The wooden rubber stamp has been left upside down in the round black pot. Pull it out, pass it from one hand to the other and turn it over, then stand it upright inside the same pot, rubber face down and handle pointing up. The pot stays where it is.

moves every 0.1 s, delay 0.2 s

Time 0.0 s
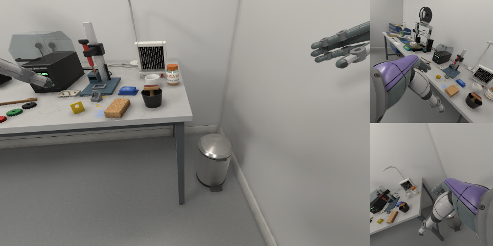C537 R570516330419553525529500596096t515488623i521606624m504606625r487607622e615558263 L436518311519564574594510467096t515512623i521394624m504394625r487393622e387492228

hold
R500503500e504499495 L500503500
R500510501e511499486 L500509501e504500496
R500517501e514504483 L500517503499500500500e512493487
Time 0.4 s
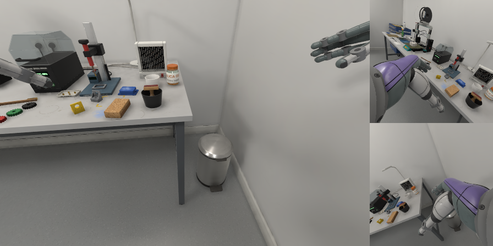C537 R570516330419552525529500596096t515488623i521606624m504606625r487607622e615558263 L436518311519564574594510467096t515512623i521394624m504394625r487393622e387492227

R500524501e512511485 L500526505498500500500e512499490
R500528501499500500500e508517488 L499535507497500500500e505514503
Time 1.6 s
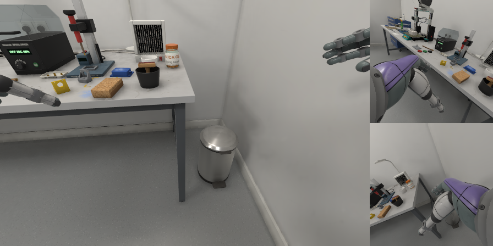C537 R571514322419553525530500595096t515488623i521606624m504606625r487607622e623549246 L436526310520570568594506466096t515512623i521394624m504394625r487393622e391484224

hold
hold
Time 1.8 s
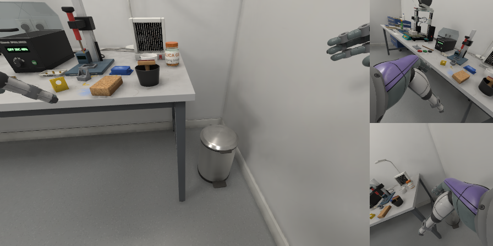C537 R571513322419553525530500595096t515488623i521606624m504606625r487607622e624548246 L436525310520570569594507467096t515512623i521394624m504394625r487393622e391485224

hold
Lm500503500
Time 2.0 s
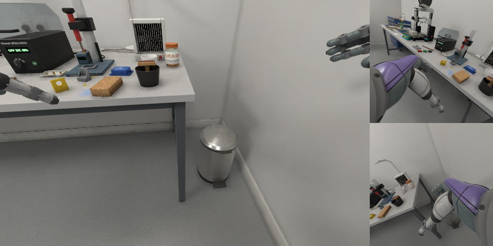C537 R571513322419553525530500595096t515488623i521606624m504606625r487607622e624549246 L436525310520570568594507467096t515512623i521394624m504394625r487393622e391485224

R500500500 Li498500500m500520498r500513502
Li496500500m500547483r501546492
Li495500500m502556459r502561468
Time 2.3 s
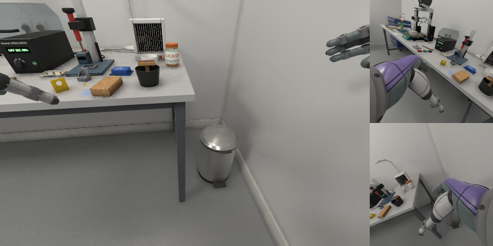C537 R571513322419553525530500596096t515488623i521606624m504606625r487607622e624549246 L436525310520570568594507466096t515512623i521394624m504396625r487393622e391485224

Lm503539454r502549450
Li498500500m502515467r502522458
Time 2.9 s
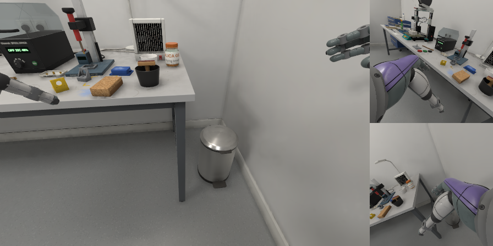C537 R571513322419553525530500596096t515488623i521606624m504606625r487607622e624549246 L436525310519570568594507467072t515512623i516395624m506456575r490461571e391485224

Ri501500500r500487501
Ri502500500m501500500r500460494
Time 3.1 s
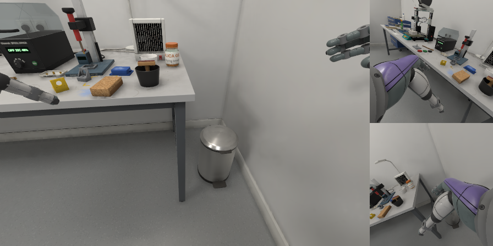C537 R571513322419553525530500596096t515488623i521606624m504606625r487607622e624549246 L436525310519570568594507467072t515512623i516395624m506456575r490461568e391485224

Ri502500500m502500500r502439468
Rm502500500r503449451
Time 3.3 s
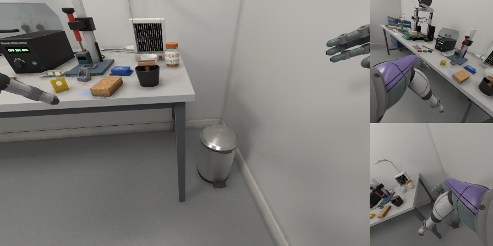C537 R571513322419553525530500596096t515488623i522605624m504606625r487599622e624549246 L436525310519570568594507467072t515512623i516395624m506456575r490460567e391485224

Rr503476453
hold
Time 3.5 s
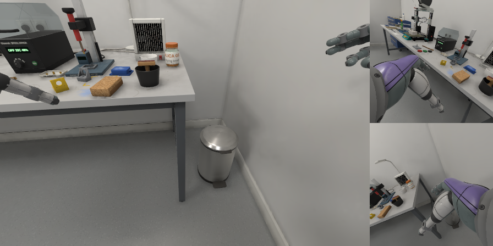C537 R571513322419553525530500596096t515488623i523605624m505606625r488552603e624549246 L436525310519570568594507467072t515512623i516395624m506456575r490460566e391485224

hold
Rr500500497
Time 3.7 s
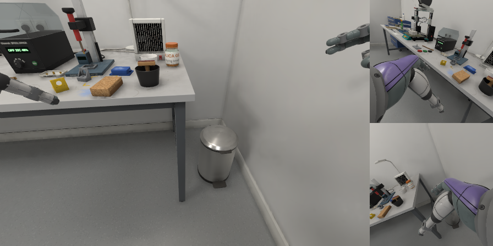C537 R571513322419553525530500596096t515488623i523606624m506606625r490540571e624549246 L436525310520570568594507467072t515512623i516395624m506456575r490460566e391485224

Re498505505
Re493511514
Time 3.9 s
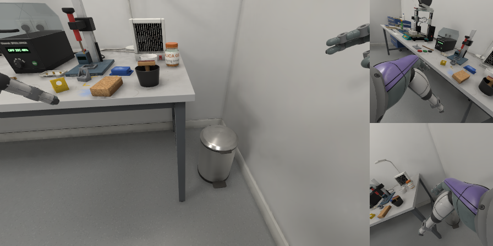C537 R571513322419553525530500596096t515488623i523606624m506606625r490540567e624549246 L436525310520570568594507467072t515512623i516395624m506456575r490460566e391485224

Re490514518
Re488515520
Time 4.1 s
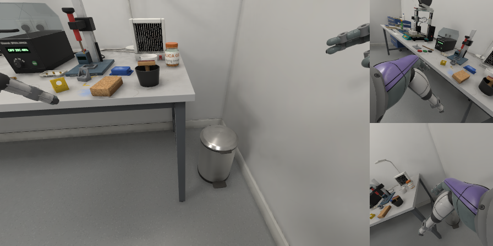C537 R571513322419553525530500595096t515488623i523606624m506606625r490540566e624549247 L436525310519570568594507467072t515512623i516395624m506456575r490460566e391485224

Re486516523
Re485513524
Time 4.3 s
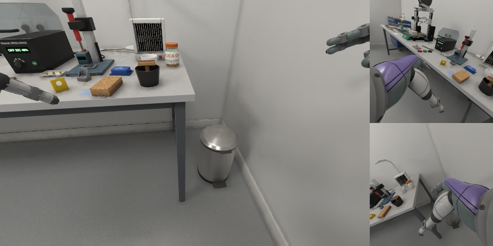C537 R571513322419553525530500595096t515488623i523606624m506606625r490540566e621552251 L436525310519570568594507467072t515512623i516395624m506456575r490460566e391485224

Re488509518
hold
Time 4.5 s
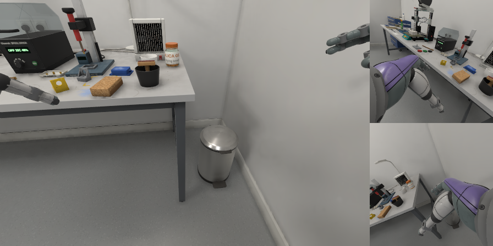C537 R571513322419553525530500595096t515488623i523606624m506606625r490540566e618556256 L436525310519570568594507467072t515512623i516395624m506456575r490460566e391485224

hold
hold
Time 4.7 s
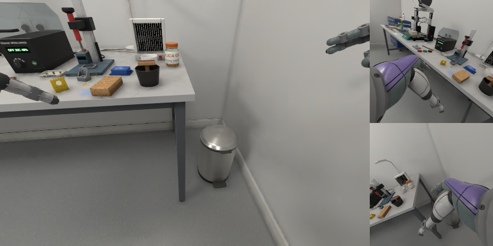C537 R571513322419553525530500596096t515488623i523606624m506606625r490540566e616558260 L436525310519570568594507467072t515512623i516395624m506456575r490460566e391485224

Le502497498
Le505492494
Le508488492
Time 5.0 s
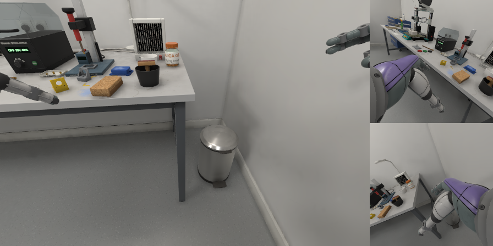C537 R571513322419553525530500596096t515488623i523606624m506606625r490540566e615558260 L436525310519570568594507467072t515512623i516395624m506456575r490460566e391485224

R497500502499500502500t500505501i500492501m500495500 L493502502501503498500t500495501i500504501e496504488
R490501508498501505500t500510501i500486501m500489500 L478508504502509495500t500490501i500509501
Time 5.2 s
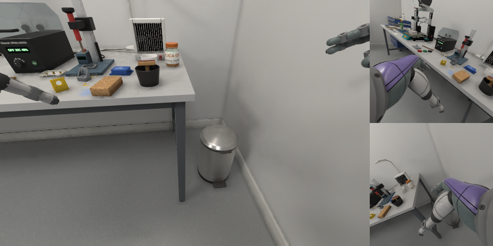C537 R571513322419553525530500595096t515488623i523606624m506606625r490540566e615558260 L436525310520570568594507466072t515512623i516395624m506456575r490460566e392483223

R484501512497502506500t500511501i501486501m500488500 L468513505503513493500t500489503i500510503m500500499r500500499
R483500512496502507500t500513500i501489500m500488500 L468514506504513493500t500498500i500503500
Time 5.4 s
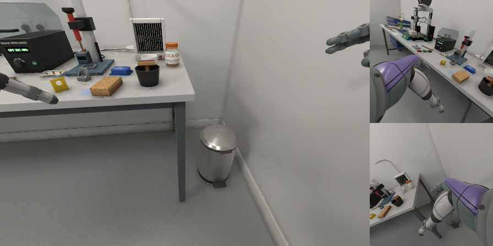C537 R570513322418552525530501595096t515489623i523603625m506605625r490540566e615558260 L435526310521570568593506465071t515511623i516396624m506456575r490460566e392483221

R486501511496502508500t500512500i500489500m500488500 L472511507504511494500t500496501i500505501
R486502512496502509500t500512500i500489500m500488500 L474511510504512494500t500488501i500514501m500500498r500500498e491603503
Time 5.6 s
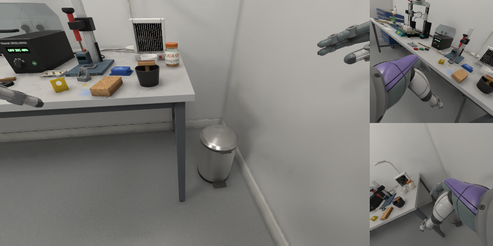C537 R567513325416549525531505595083t515497624i523592626m506597625r490540566e615558261 L428528311532567567590501456060t515504625i516403626m506456574r490460566e382500215

R485501511496502508500t500513500i500489500m500488500 L475512512503512494500t501476501i501522500m500500497r500500497e503594510
R485501512495502508500t500511500i500495500m500489500 L475513515503513493500t501472499i501524497m500500497r500500497
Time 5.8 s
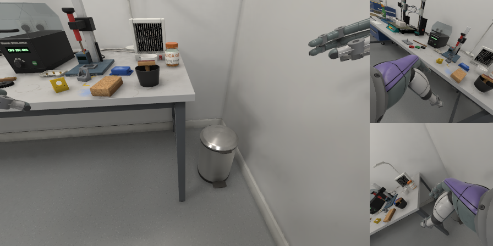C537 R563513327414544524532510594068t515505624i524586626m506589625r490540566e614558263 L422530313541563566586499448057t515503625i516406627m506456574r490460566e377521212

R484501513495502509500t500503500i500495500m500495500 L472514522504513491500t501481499i501516497m500500497r500500497
R482501514495503510500t500502500m500496500 L475512530504512490500t499504498i499492498m500500502r500500503
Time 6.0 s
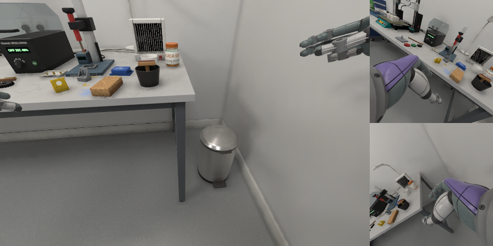C537 R560513330412540524532514594054t515512624i524579626m506582625r490540566e613558264 L418533315550559563580496440039t515492626i516419629m506456572r490460564e378541215

R482502514495503510500t500499500i500498500m500499500 L488506537503507492500t499516499i498481499m500501504e498493514
R484502513495502510500t500506499i500497499m500496499r500500499 L500500540503502494500t499521499i499478499e497484524
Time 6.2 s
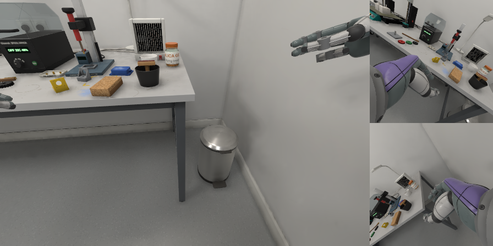C537 R557513333409535524532520592044t515517624i524576626m506576625r490540566e611558267 L412535319560554559573493432015t516475625i517434626m506456570r490460562e380552216

R485501512495502509500t500502500i500500499m500499500r499500500 L511495539501497496500t499520500i499481500m500500502
R483501512495503509500t500503500i500499500m500498500r499500500 L521492538500493498500
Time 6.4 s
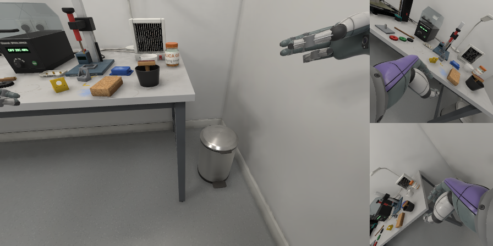C537 R553513336408529525533526591043t515517624i524574626m506575625r490540566e610559269 L409537327567548556568489427028t515483625i516423626m506456572r490460565e380550219

R482501514495503510500t500500501i500502500m500501500r500500501 L530489538499489500500t500507500
R482502514495502510500e483507513 L535488536499487501500
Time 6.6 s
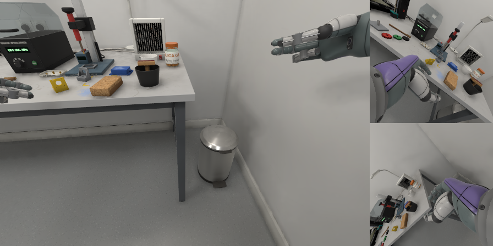C537 R549513338406523525532532589038t515520624i524573625m506573625r490540565e607559271 L411536336568546557568487428047t515495625i515410626m506457574r490460566e380549226

R483501513495502509500i500501500 L539486535499485502500
R485501511496502508500 L542486535499484503500
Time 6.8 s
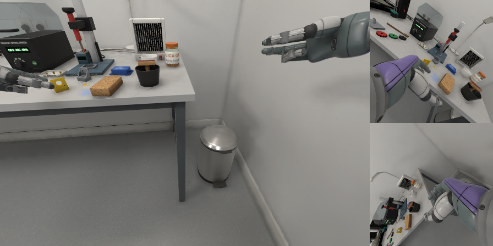C537 R545513341405517526531538587039t515520624i524574625m506573625r490540566e605560274 L417534344564546561573486433057t514502625i515404626m506457574r490460566e384552239

R490502508498502505500 L543486534499483503500
R493501505499501503500 L542487531499483503500
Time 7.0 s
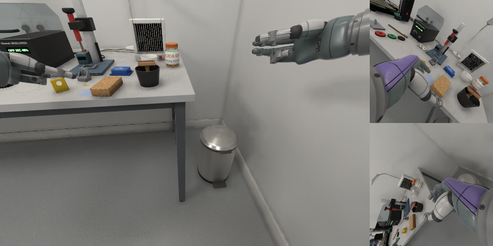C537 R541513344404512527529543585040t515520625i524575625m506574625r490540566e601562277 L425532352557547567580487441057t515502625i515404626m506457574r490460566e390553253

R495500503 L544488531498483504500
R498500502 L545490533498482504500e555475546
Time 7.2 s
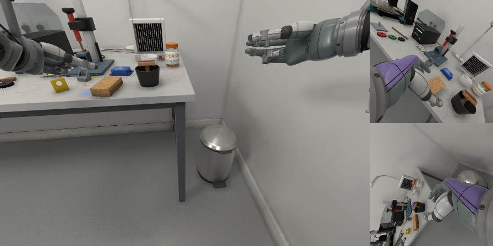C537 R539514346404508528529546584040t515520625i524575625m506574625r490540566e599563278 L434529360547549573587488452057t515502625i515404626m506457574r490460566e399552266

L544492532499482504500e558474538
L543495533500481504500e564474532
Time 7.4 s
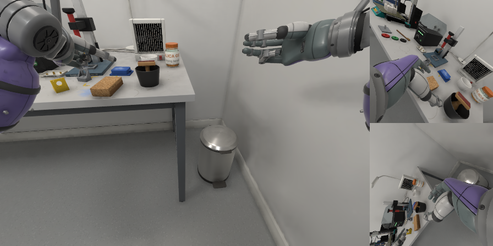C537 R537514347404507528528547584040t515520625i524575625m506574625r490540566e598563279 L443526367536552577592490463057t515502625i515404626m506457574r490460566e411548277

L540500532500482503500e564475523
L532506529501485502500
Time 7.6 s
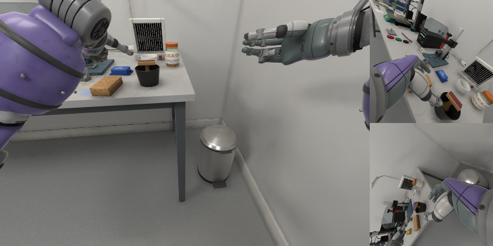C537 R537513347404507528528547584040t515520625i524575625m506574625r490540566e598563279 L452524374524554581597492476057t515502625i515404626m506457574r490460566e423542286

L521509523501490502500
L510511516500495501500
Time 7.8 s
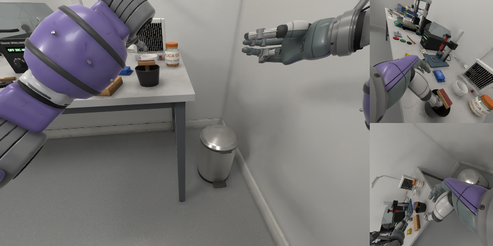C537 R537513347404507528528547584040t515520625i524575625m506574625r490540566e598563279 L460524381511554583599495490057t515502625i515404626m506457574r490460566e437536291

L503509509500498500500
hold
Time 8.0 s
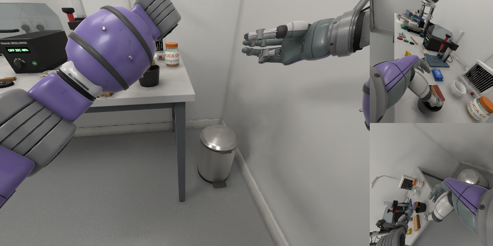C537 R537514347404507528528547584040t515520625i524575625m506574625r490540566e598563279 L465526387503554584600497498057t515502625i515404626m506457574r490460566e448533293

hold
hold
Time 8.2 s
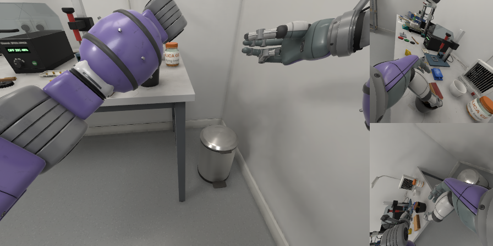C537 R537514347404507528528547584040t515520625i524575625m506574625r490540566e598563279 L466527389502554584600497500057t515502625i515404626m506457574r490460566e451532293

hold
L499510508t500499500
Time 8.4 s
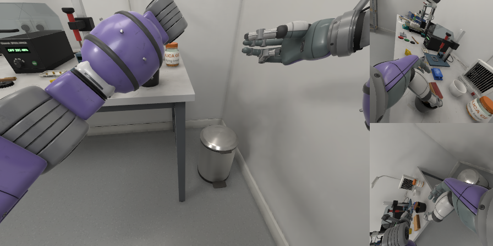C537 R537513347404507528528547584040t515520625i524575625m506574625r490540566e598563279 L466528389502554584600497500057t515502625i515404626m506457574r490460566e451533293

L499519515500501499500i500501500
L500522516t501489501i501510501m500500498r500500498
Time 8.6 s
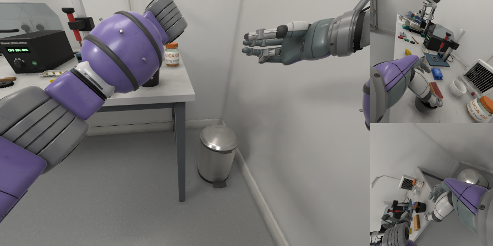C537 R537513347404507528528547584040t515520625i524575625m506574625r490540566e598563279 L466528389502553584600497500057t515502625i515404626m506457574r490460566e451533293

L501518513t500497500i500503500m500500499r500500501e507499500
L501514510t500498499i500501499m500500501r500500501e505496500
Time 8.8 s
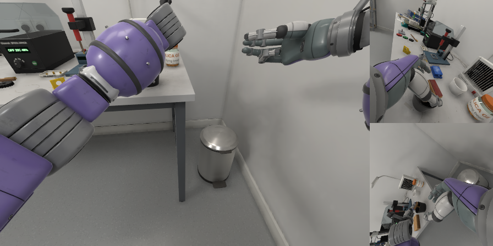C537 R537514347404507528528547584040t515520625i524575625m506574625r490540566e598563279 L466533393503554584600496499056t515501625i515405626m506457574r490460566e452533293

L500509507t500502499i500498499m500500501r500500501e504497500
L500505503t500491500i501509500m500500498r500500498
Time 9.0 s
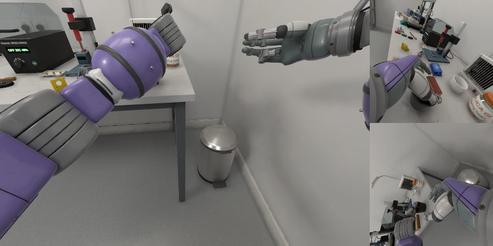C537 R537514347404507528528547584040t515520625i524575625m506574625r490540566e598563279 L466537396503554584600496499048t515496625i515410626m506457573r490460566e454534293

L500502501t500498500i500502500m500500499r500500499
Lt500501500i500499500m500500501r500500501
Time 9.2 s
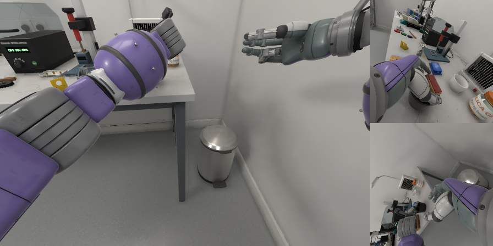C537 R537513347404507528528547584040t515520625i524575625m506574625r490540566e598563279 L466538397503553584600496499050t515497624i515409625m506457574r490460566e455533293

Lt500500499i499500500r500500501
L500501500500500500500t500493500i500508500m500500501
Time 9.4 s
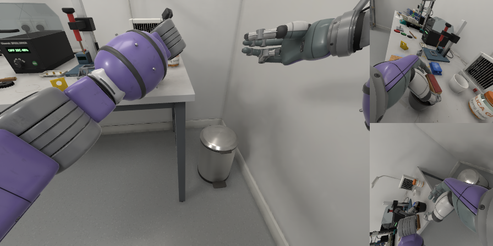C537 R537513347404507528528547584040t515520625i524575625m506574625r490540566e598563279 L466538397503554584600496499043t515493625i515413626m506457573r490460565e455533294

Lt500498500i500502500
Lt500488500i501511500m500500498r500500498
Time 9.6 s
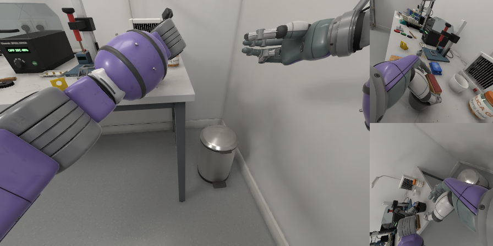C537 R537514347404507528528547584040t515520625i524575625m506574625r490540566e598563279 L466538397503554584600496499045t515494624i515412626m506457575r490460566e455533293

Lt501477497i502522497m500500497r500500497
Lt502469495i503530495m500500497
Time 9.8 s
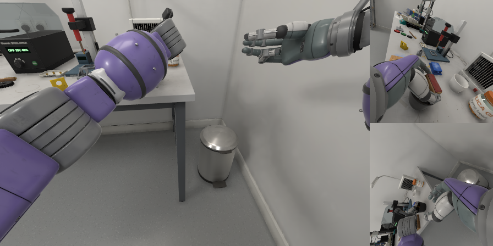C537 R537514347404507528528547584040t515520625i524575625m506574625r490540566e598563279 L466538397503554584600497499041t515492624i515415626m506457574r490460566e455533293

Lt502471495m500500497r500500497
Lt502469494i503531494m500500497r500500497
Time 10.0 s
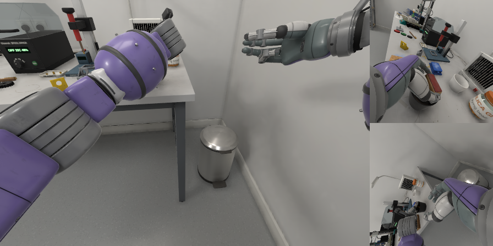C537 R537514347404507528528547584040t515520625i524575625m506574625r490540566e598563279 L466538397503554584600497499038t515489624i515417626m506457572r490460564e455533293

Li502531493m500500497
Lm500500497r500499497
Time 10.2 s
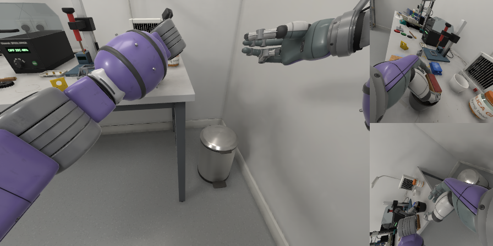C537 R537514347404507528528547584040t515520625i524575625m506574625r490540566e598563279 L466538397503554584600496499037t515489625i516417626m506456571r490460562e455533293

Li502530494m500500497
Lt502471494i502528494m500500497r500499497
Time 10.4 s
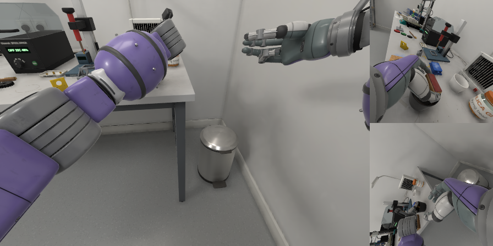C537 R537514347404507528528547584040t515520625i524575625m506574625r490540566e598563279 L466538397503554584600496499037t515488625i515417626m506456569r490460560e455533293

R497501503499500502500 L500496501t502469494i503530494m500500497
R489502510497501504500 L500485501e501486500
